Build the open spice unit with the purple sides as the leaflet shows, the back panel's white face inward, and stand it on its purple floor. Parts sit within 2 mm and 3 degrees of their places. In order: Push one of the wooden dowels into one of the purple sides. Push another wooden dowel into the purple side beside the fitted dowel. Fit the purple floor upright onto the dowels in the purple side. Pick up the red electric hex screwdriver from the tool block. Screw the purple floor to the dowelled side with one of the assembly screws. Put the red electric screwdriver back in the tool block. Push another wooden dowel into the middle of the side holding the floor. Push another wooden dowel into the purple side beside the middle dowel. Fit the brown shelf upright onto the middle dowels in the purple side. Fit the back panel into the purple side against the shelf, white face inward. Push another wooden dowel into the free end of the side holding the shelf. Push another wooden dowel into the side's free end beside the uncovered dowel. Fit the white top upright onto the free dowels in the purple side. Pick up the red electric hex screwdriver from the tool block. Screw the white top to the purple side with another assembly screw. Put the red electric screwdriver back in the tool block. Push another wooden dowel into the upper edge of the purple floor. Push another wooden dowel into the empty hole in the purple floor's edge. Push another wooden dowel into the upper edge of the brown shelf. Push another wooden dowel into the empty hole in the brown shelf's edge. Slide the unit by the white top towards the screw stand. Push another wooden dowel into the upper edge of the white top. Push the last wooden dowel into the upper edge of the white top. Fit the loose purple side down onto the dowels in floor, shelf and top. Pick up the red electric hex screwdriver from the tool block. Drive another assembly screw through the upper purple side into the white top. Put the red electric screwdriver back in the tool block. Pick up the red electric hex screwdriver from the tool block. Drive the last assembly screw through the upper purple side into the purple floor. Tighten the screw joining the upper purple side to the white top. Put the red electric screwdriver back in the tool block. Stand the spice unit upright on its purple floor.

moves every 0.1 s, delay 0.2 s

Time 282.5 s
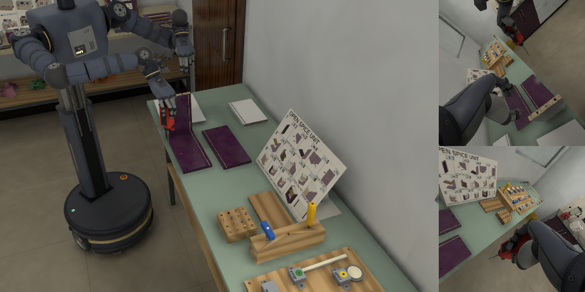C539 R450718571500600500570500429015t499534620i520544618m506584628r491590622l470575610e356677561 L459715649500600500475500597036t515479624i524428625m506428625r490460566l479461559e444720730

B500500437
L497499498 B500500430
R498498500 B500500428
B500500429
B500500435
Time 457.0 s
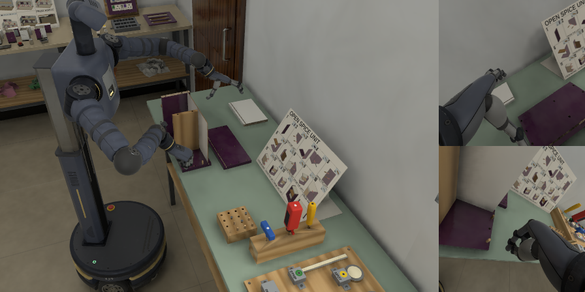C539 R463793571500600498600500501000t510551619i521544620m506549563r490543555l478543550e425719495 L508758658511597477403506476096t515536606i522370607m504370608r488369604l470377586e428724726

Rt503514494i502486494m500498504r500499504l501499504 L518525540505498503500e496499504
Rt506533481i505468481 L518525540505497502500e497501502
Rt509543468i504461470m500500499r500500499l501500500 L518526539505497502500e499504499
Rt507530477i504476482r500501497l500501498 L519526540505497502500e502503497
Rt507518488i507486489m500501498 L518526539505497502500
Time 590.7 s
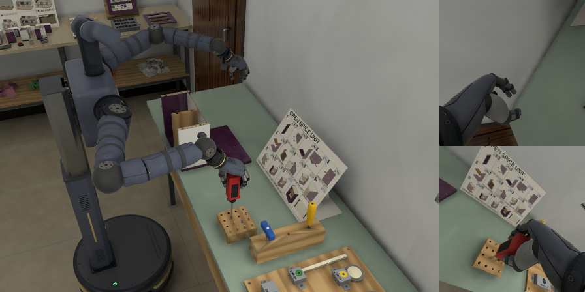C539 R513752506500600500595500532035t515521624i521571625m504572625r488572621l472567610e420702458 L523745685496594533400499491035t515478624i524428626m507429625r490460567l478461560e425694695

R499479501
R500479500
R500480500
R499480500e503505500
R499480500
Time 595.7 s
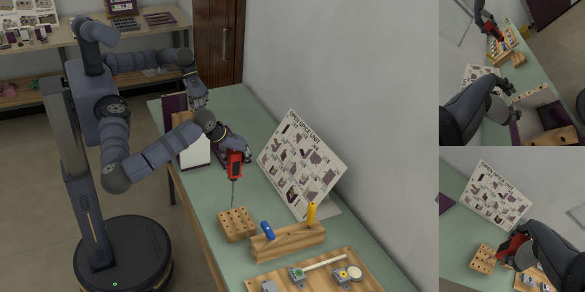C539 R513726506500600500595500532035t515521624i521571625m504572625r488572622l472567610e425704459 L474735594502600503454498589040t515480624i524426626m507426625r490460567l478461560e434718683

L495521493499503501500
L499515501
hold
hold
hold
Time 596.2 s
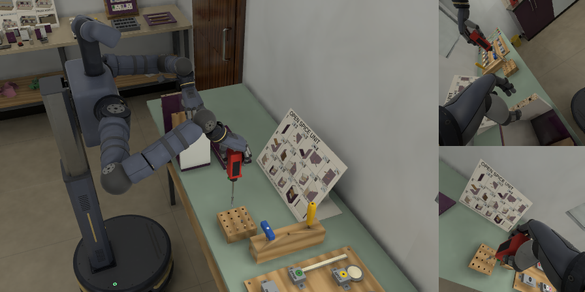C539 R513726506500600500595500532035t515521624i521571625m504572625r488572622l472567610e425704459 L470741586500600500463500593040t515480624i524426626m507426625r490460567l478461560e436724678

hold
hold
hold
hold
L499500500
hold
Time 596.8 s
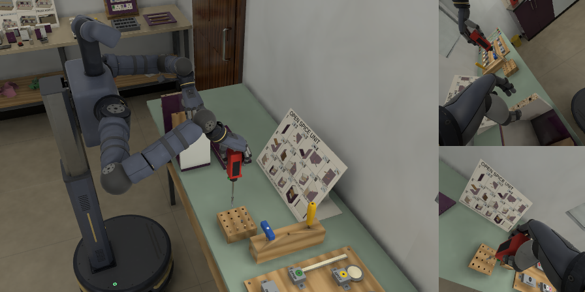C539 R513726506500600500595500532035t515521624i521571625m504572625r488572622l472567610e425704459 L470741586500600500463500593040t515480624i524426626m507426625r490460567l478461560e436724678

hold
hold
hold
L499499502
hold
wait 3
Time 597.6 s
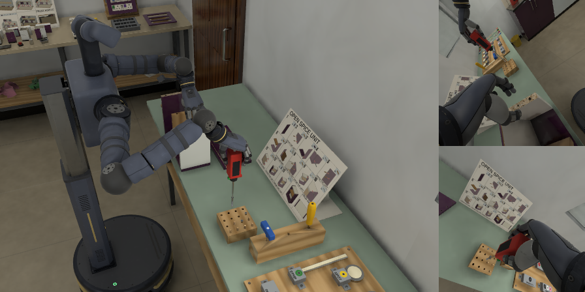C539 R513726506500600500595500532035t515521624i521571625m504572625r488572622l472567610e425704459 L470741587500600500463500593040t515480624i524426626m507426625r490460567l478461560e436724678

R500498501
R500497503501499501500
R501496506502499502500
R502496509502499502500e509497503
R503496512502499503500e510495503
R503496514503498504500e513497504
R503496515504498504500e514500504
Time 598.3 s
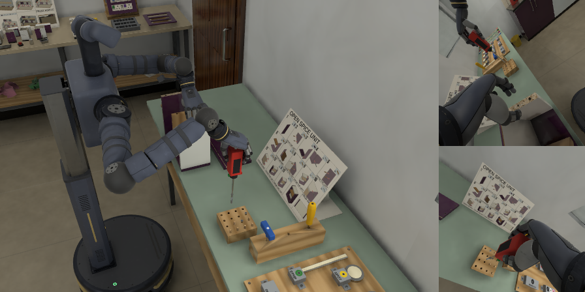C539 R513725508498600502594501533035t515521624i521571625m504572625r488572622l472567610e428704459 L470741587500600500463500593040t515480624i524426626m507426625r490460567l478461560e436724678

R503497517504498505500e515501505
R503498519505498506500e518503506
R502500521505497507500e518505508
R502500521506497507500
R501503521506498508500t505550475r500492498
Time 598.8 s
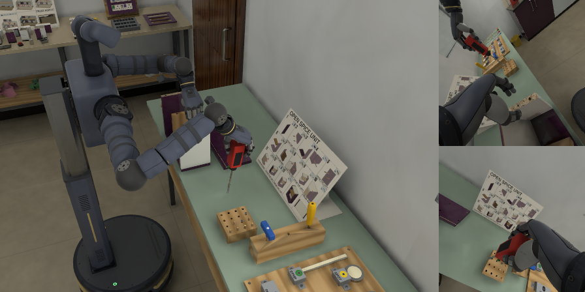C539 R515724518487599510592508537035t515521624i521571625m504572625r488572622l472567610e436704462 L470741587500600500463500593040t515480624i524426626m507426625r490460567l478461560e436724678

R500504520507499508500e521517509
R499506518507499509500e521524511 Le499501500
R498509517509500511500e521532513
R495518514512503516500e512530509
R494518506512505515500e500518502
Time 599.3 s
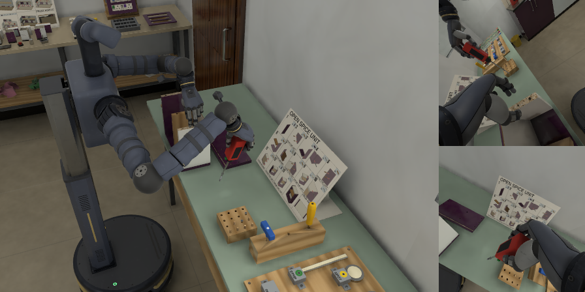C539 R514726529472594521589518542035t515521624i521571625m504572625r488572622l472567610e447711467 L470741587500600500463500593040t515480624i524426626m507426625r490460567l478461560e436724678

R494512499508504510500e493508497
R494508496506504507500e493507497
R495506495505504505500e494509498
R495507493504504505500
R495509490505505505500
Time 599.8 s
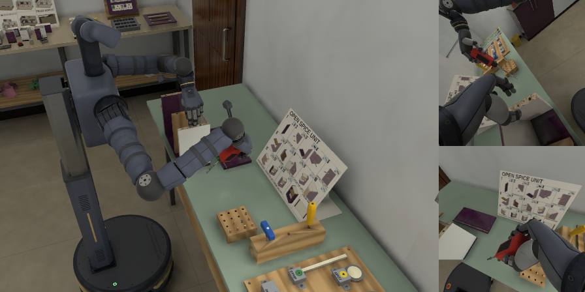C539 R511734531455580539587530539035t515521624i521571625m503572625r488572622l472567609e448721468 L470741587500600500463500593040t515480624i524426626m507426625r490460567l478461560e436724678

R494509488505506505500e489520499 L500500500
R493509485505506505500e487517498
R492508484505506505500e487518499
R491509484505506505500e486517499
R492508484504506504500e485514498
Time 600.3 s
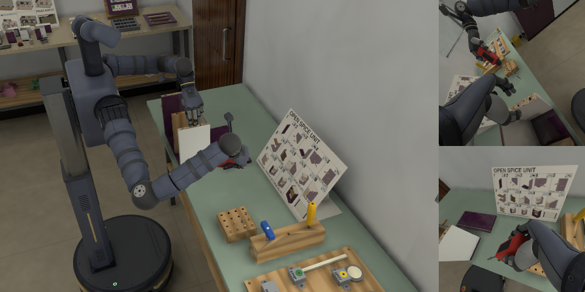C539 R508739525453572551588534533035t515521624i520571625m503572625r488572622l472567610e443730468 L470741587500600500463500593040t515480624i524426626m507426625r490460567l478461560e436724678

R492507484504506504500e486511498
R493505485504505503500e487510499
R493504487503504502500e488508499
R494503489502503502500e490506499
R496502493501502502500e493504499
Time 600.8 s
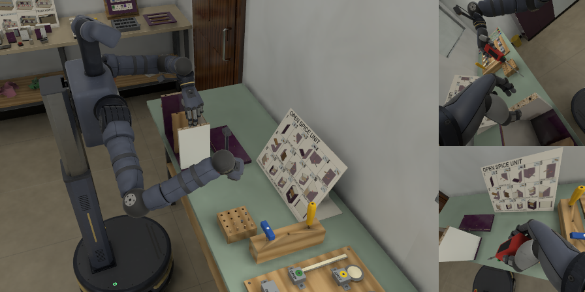C539 R504743517454564562589538526035t515521624i520572625m503572625r488572622l472567610e435739467 L470741587500600500463500593040t515480624i524426626m507426625r490460567l478461560e436724678

R498501496501502501500e496501499
hold
R499499500
hold
hold
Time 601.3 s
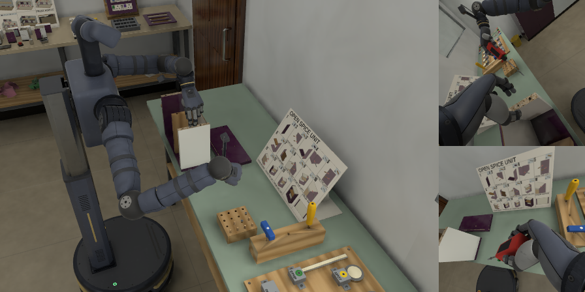C539 R503744514456562565589539524035t515521624i520572625m503572625r488572622l472567610e432741467 L470741587500600500463500593040t515480624i524426626m507426625r490460567l478461560e436724678

L502509501500501500500
L503518502500502500500
L502523503
L501524502
L500525501
L499523500
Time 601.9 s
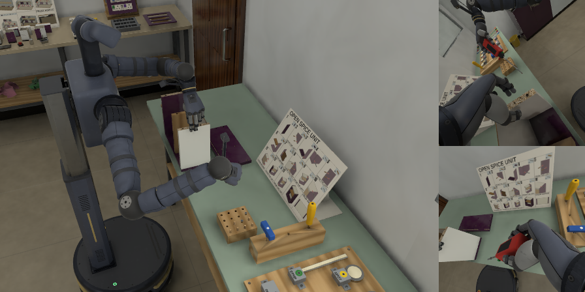C539 R503744514456562565589539524035t515521624i520572625m503572625r488572622l472567610e432741467 L471749587500600500465500594040t515480624i524426626m507426625r490460567l478461560e435728678

L499514500
hold
hold
Lt500495500i500505500m500505500
Lt500494500
Li500506500m500505500
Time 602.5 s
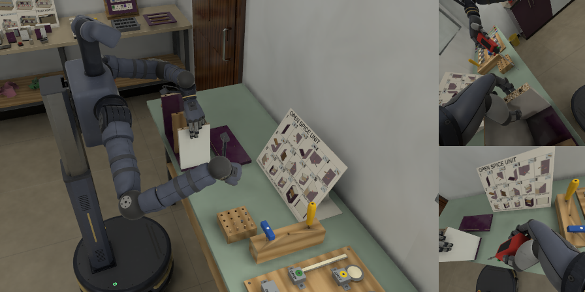C539 R503744514456562565589539524035t515521624i520572625m503572625r488572622l472567610e432741467 L471757587500600500464500593040t515480624i524426626m507426625r490460567l478461560e433733679

Lt500495500i500506500m500506500
Lt500496500i500506500m500505500
Lt500496500i500506500m500506500
Lt500496500i500506500m500506500
Lt500496500i500506500m500506500
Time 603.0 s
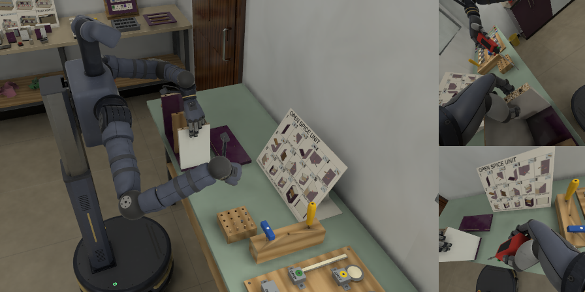C539 R503744514456562565589539524035t515521624i520572625m503572625r488572622l472567610e432741467 L471757587500600500464500593024t515473624i524434626m507434626r490460567l478461560e433733679

Lt500496500i500506500m500506500
Lt500495500m500506500
Lt501490497i499506498m499505498r500500499
Lt503471487i497515493m498513492r500500497l501500498
Lt506455474i495523488m498521486
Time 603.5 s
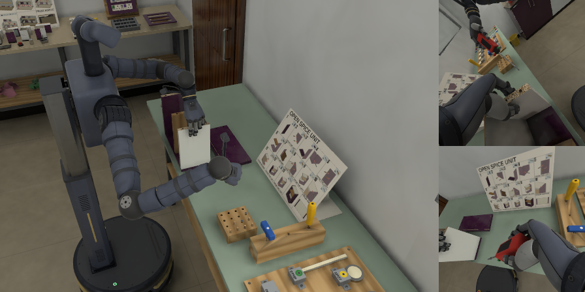C539 R503744514456562565589539524035t515521624i520572625m503572625r488572622l472567610e432741467 L471757587500600500464500593013t515469625i524441626m507441627r490460566l478461560e433733679

Lt507452470i495525487m498524485r500500497l501500497
L499499501499500499500i494526487m499524485r500500497
L498495504498500499500r500500497l501500497
L497489509496500498500r500500497
L494480516493500497500i494527486m498525485r500500497l500500498
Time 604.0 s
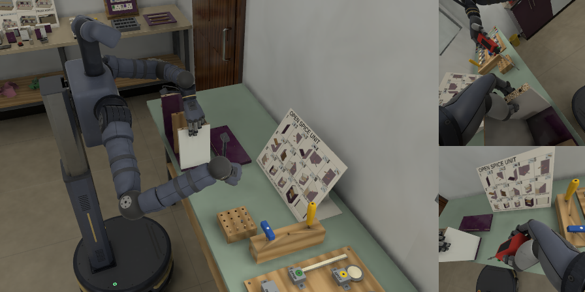C539 R503744514456562565589539524035t515521624i520572625m503572625r488572622l472567610e432741467 L471757587500600499464501593009t515466624i524442625m506442625r490460562l479461556e433734679

L491473523490500496500l500500498e483499528
L487465532487500495500r500499497l500499498
L485462538485500495500
L484464541484500495500
L483467543484500494500r500499498l500499499
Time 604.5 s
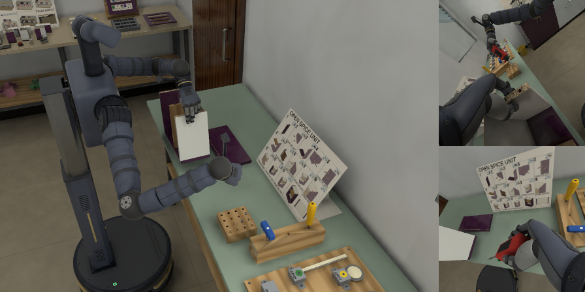C539 R503744514455562565589539524035t515521624i520572625m503572625r488572622l472567610e432741467 L467745598507598482465519592009t515466624i523442626m506442625r490460558l479460553e425735691

L483471545484500494500
L482474546485501494500
L482477548485501495500r499498499l500499499
R498499503501500501500 L482480549484500495500
R494505513506502505500 L482485550484500495500
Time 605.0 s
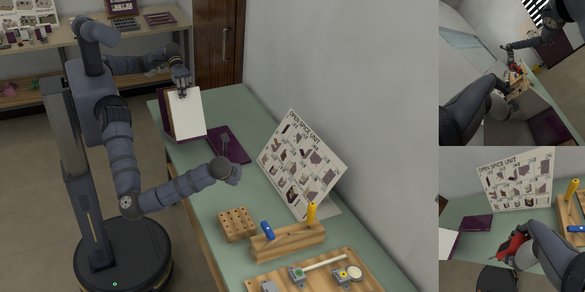C539 R503744514456562565589539524035t515521624i520572625m503572625r488572622l472567610e432741467 L458728620518587454470549582009t515466624i523442626m506442625r490459556l478459551e401741709

R490511523511504509500 L481488550485500495500
R488514528513504512500 L481492551485500495500
R488514530514504512500 L481495551484501495500
R488514530514505512500 L481499551484501494500
R488515529514505512500 L481502551485501494500e466518490
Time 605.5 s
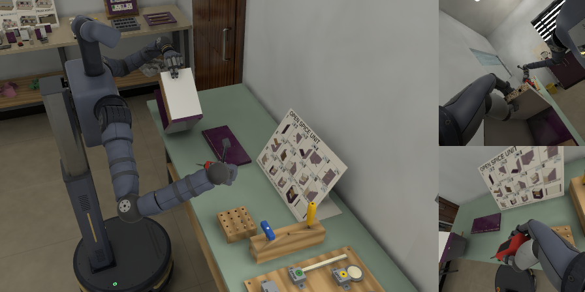C539 R499749524451544575584548526035t515521624i520572625m503572625r488572622l472567610e429746469 L448720645527568431476574563009t515466624i523442626m506442625r490457556l478458551e373749714

R487515529514505512500 L482505551485500495500e476523484
R487515529514505512500 L483507548485501495500e491532476
R487515529513505512500 L487508537488501496500e502531475
R488515529513504512500 L491507524492501498500e503519484
R487515529514504511500 L496504511
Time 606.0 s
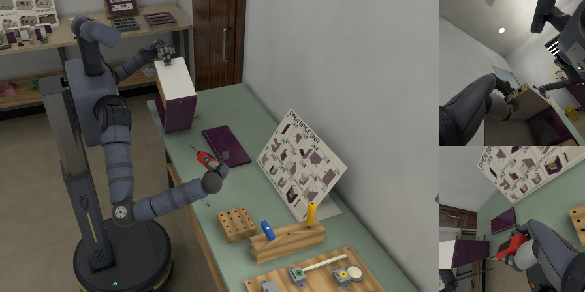C539 R492756541453512587575558533035t515521624i520572625m503572625r488572622l472567610e422759475 L439721671533542415486591539009t515466624i523442625m506442625r490457556l478458551e358762707

R487515529514505511500
R487515530514505512500
R487515530514505512500
R486514531513505511500 L500500499500500500500
R486511531512504510500
